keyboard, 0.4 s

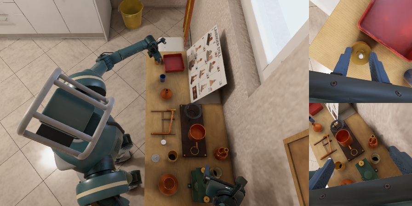R 252 825 73, 24 74 63, 93 0 -37, 110. L 14 1191 870, 22 97 11, 44 0 -90, 36. Base. Camera 1233, -1 91 41, 100 1 0

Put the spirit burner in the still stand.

L> f1 x36
